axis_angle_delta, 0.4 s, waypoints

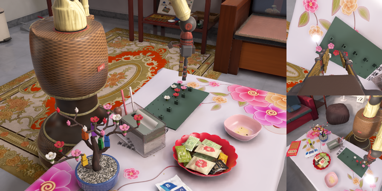R 554 258 115, -1 -1 -100, 51 -86 1, 39. Base. Camera 1082 -1112 855, -42 75 -51, 87 49 -1

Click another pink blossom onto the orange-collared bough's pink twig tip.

position: -0.2 1.8 -5.0; rotation: 0.14 -0.10 -0.98 4.8
base: 0.0 0.0 0.0
